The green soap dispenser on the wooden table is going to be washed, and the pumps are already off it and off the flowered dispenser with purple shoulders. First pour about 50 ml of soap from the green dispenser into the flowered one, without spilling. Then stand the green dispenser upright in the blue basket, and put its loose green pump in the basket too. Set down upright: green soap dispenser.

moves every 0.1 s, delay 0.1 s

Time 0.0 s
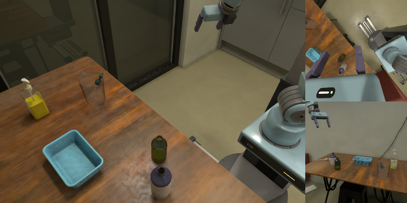C545 R557602445489591540597502522072e641556404

hold
B500498501
B501489504
B502476509
B502463514
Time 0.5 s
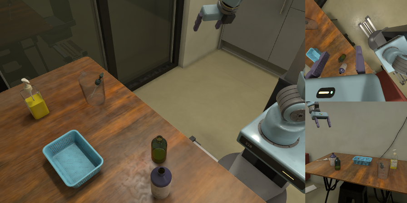C545 R555601446489591540597502523072e640556405

B502453518
B501446521
B501441523
B501440523
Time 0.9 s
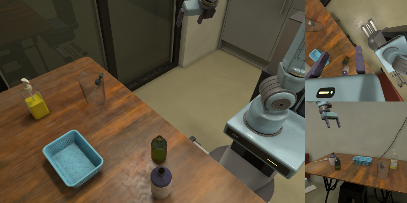C545 R539602458486591540596502529072e628556419

B499442522
B498447520
B498456517
B498466513
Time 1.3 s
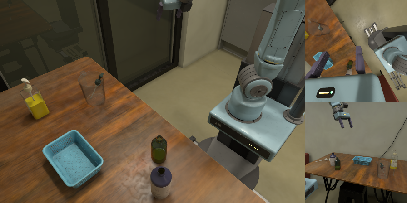C545 R521602470484591539594502535072e612556437

B498479508
B499492503
hold
hold
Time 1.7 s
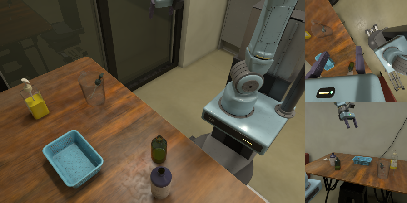C545 R516602474483591538593502537072e605556445

hold
hold
hold
hold
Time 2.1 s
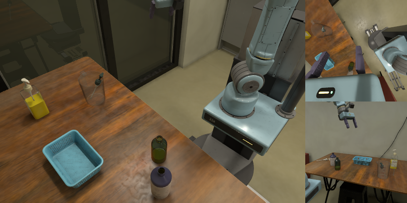C545 R516602474483591538593502537072e605556445

hold
hold
hold
hold
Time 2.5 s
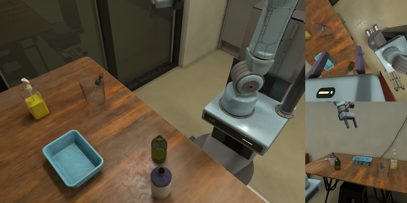C545 R516602474483591538593502537072e605556445

hold
R499501498499500501500
R498501497499501501500
R498501496498501502500
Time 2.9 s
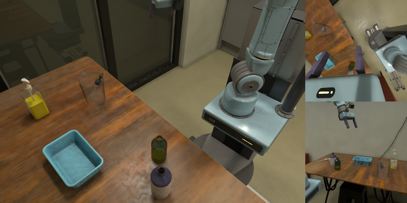C545 R515602473482591538593503537072e605556445

R497502494497501503500
R497503492497502503500
R495503491497502504500
R494504489495502504500
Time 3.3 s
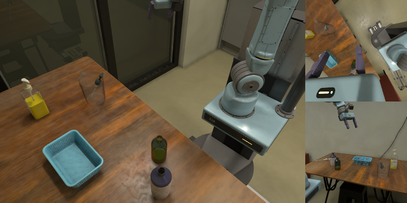C545 R514603470480592535594508534072e605556445

R495504488494503505500
R494504487494504505500
R493504485493504506500
R492505483492504506500
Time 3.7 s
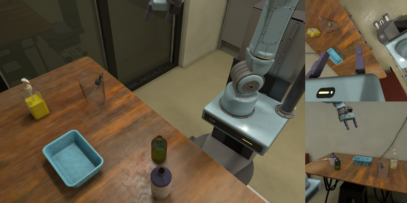C545 R511605465474593528594518528072e606556445

R493504481491505507500e502500504
R493504480490506507500e502500505
R492504479489507507500e502500503
R492504477488507507500e501500502
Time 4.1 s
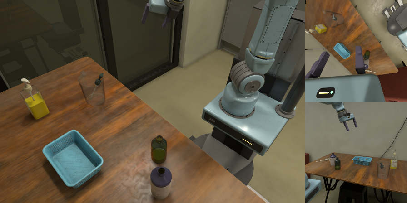C545 R508607457467593517594530517072e606556446

R493504475487507507500e502500503
R493503475486508507500e502501503
R492503474485509506500e501501502
R493502473484510506500e501500503
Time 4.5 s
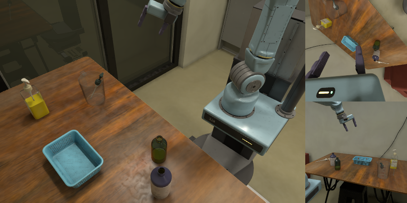C545 R505608446458591503591542499072e607556447

R494501472483511506500e502500503
R494501470481512505500e501500503
R494500470480512504500e501500504
R495499470479513504500e501500504
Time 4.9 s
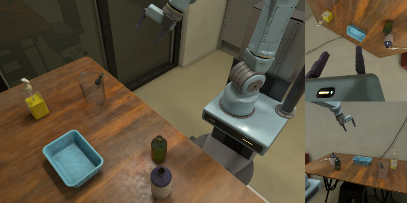C545 R502609433451586487585544472072e607557448

R496498471479513503500e502501504
R496497471478514502500e501501504
R497496472477514501500e501500505
R498495472475515500500e501500505
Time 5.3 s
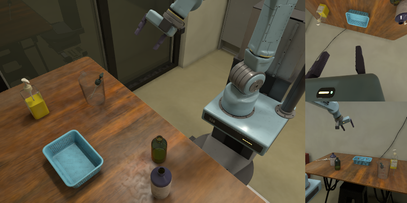C545 R500608420443577472574533442072e608557450

R498495473475516498500e500500505
R498495474474516497500e500501505
R499495477473516496500e500501505
R500494479473517495500e500500506
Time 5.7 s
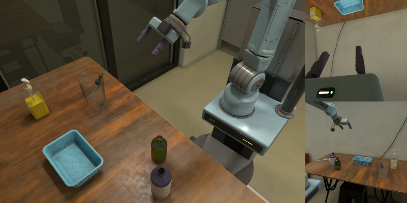C545 R499606409437566459558504418072e608557452

R500495480473517494500e500500506
R500496481472517493500e499501505
R500496484472518492500e499501506
R501496487472519491500e499500507
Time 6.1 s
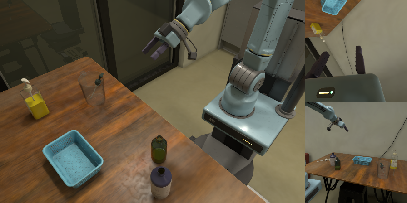C545 R499604400431553451533463413072e608557454

R502498489472518490500
R502500490471518489500
R502501492472519488500
R503502492472519488500
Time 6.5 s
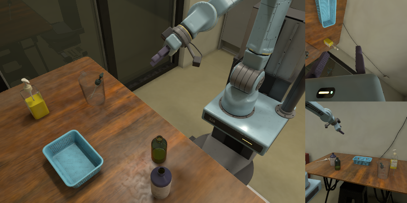C545 R499603395425544451501426433072e607557457

R504504492473518488500
R505505490474518488500e494500503
R507506485475518488500e495500497
R511508480475517489500e493499496
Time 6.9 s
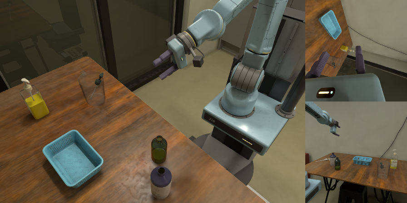C545 R501605391419539457471409472072e605557459

R515509477477516489500e492499494
R519511473479516489500e491498491
R521514472481515488500e490499487
R522518475483515488500e491498484
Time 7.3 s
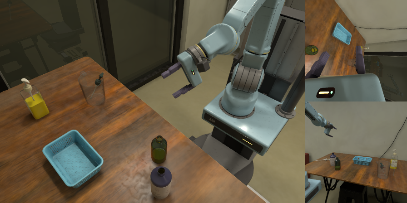C545 R508609380416540464453412512072e601557456

R520521480484515489500e492498482
R516524484486515489500e492499479
R512527488487515489500e492500477
R509528492488515490500
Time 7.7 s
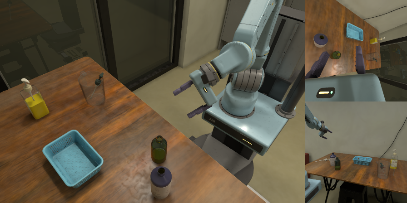C545 R516619372416548473445428542072e598556448

R507529496488516491500
R505528499489516493500
R503528501490516494500
R503525501490516495500
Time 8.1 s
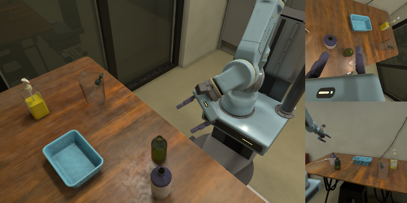C545 R519631371418554484450444566072e595556437

R503524502490516495500
R503522503491515496500e500503477
R503521505491516498500
R504520504491515499500
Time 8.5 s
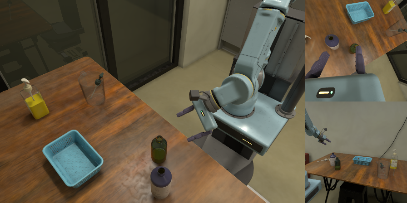C545 R520641372419558495465458584072e594558427

R503519506492515499500
R504516506493514500500
R504515505493514501500
R504513506493513502500e505506481
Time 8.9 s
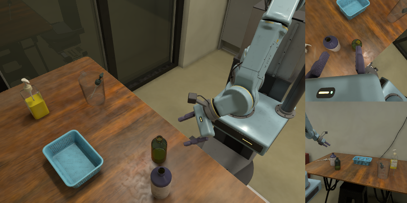C545 R521649374419559507485469594072e594560418

R504512506493512502500
R504511505493512503500
R502511506494511503500
R503509505495510503500
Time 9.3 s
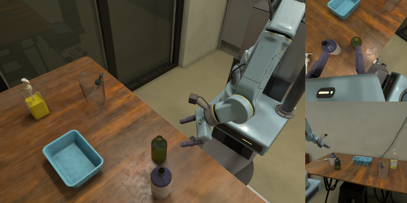C545 R523655377419557516505479598072e595562410

R504508505495510503500
R503507505495509504500
R502506505495508504500
R502505505496507503500
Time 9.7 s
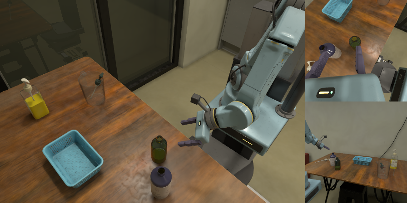C545 R524658379419555523519488597072e596564404

R503505504496507503500
R503504503496506503500e507505489
R502503503497505503500e507505490
R502503503498505503500
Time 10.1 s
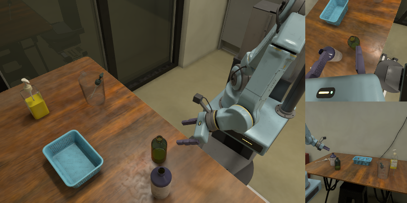C545 R525660380419553527529495596072e598566400

R501503503498504503500
R501502501498503502500
R501501501498502501500
R501501501499502501500
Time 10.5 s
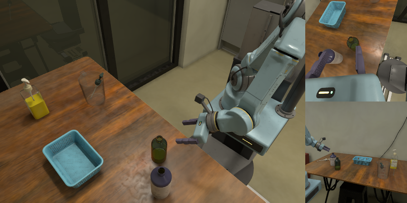C545 R526661382419551531535499594072e600567397

hold
hold
hold
hold
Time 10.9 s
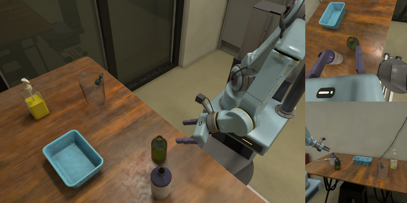C545 R526661382419550531536500593072e600568397

R497508501
R495517502
R493524502
R493526503499500501500
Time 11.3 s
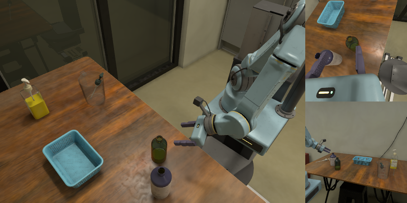C545 R524666382419550532536500593072e600570393

R493528503e510526464
R493527503e527536456
R494522502e537542456
R495520502e539548458
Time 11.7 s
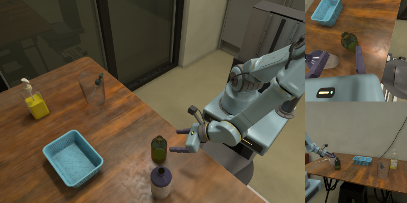C545 R521678384419550532537500593072e604582377

R495519502e538555461
R495517501e535557466
R497512501e526548476
R498506500
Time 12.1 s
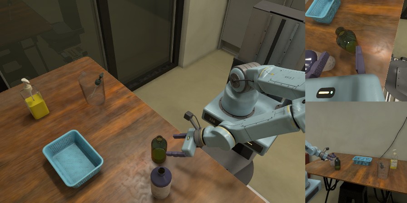C545 R519686385419550532536500593072e620605360

R500502500
hold
hold
hold
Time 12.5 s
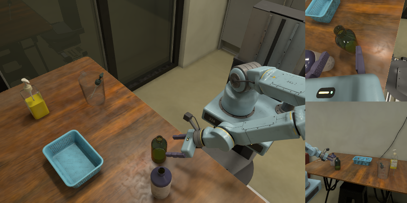C545 R519687385419550531536500593072e624611357

hold
hold
hold
hold
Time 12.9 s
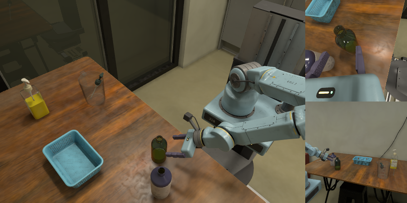C545 R519687385419550531536500593072e624611357

hold
hold
hold
hold
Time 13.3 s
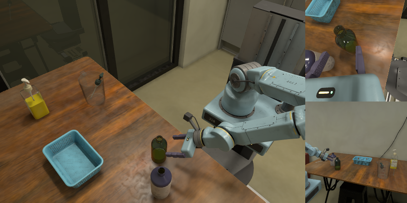C545 R519687385419550531536500593072e624611357

hold
hold
hold
hold
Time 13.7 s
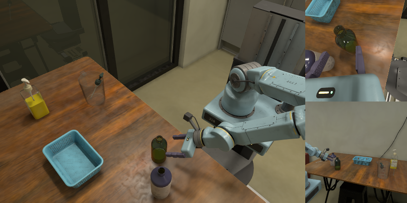C545 R519687385419550531536500593072e624611357

R496504502
R493508504e523564480
R489510505e523581477
R484511507e503570482
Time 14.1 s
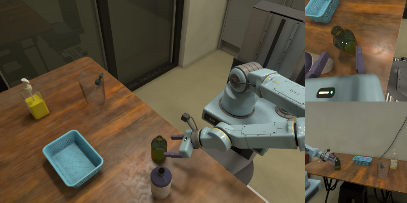C545 R517689386419550532537500593072e628624352

R479513508e487552486
R479514508e481545489
R482511507e483533492
R487508506e487521495
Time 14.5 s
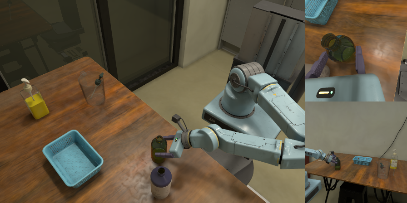C545 R508695389419550532536500593072e625649346

R492505503500500500494
R496502500
R499500498500500500483
R499500498
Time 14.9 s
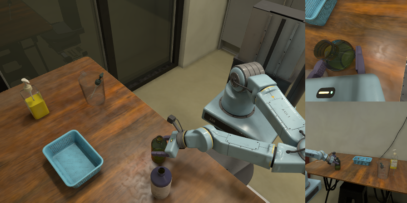C545 R505696390419550531536500593064e621655344

hold
hold
hold
hold
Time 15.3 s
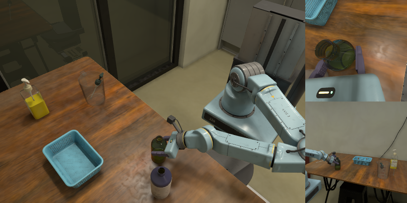C545 R505696390419550532536500593062e621654344

R500494500
R500487500500500500490
R500480500
R500477500
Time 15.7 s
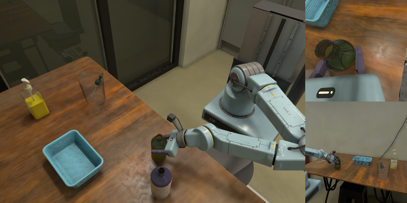C545 R505693390419550532536500593062e620651345

R501480500
R500486500
R500493500
hold
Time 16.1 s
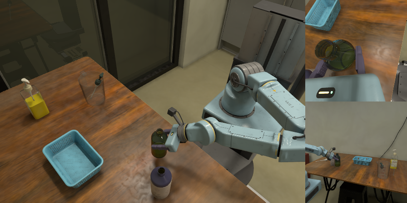C545 R505685390419550532536500593062e620640346

hold
hold
hold
hold
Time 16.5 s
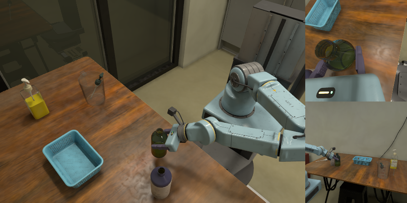C545 R505685390419550532536500593062e620639346

R500500499
hold
hold
R501500500
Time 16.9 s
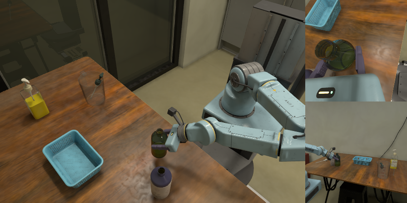C545 R505685389419550532536500593062e620639346

hold
R500500500
hold
hold
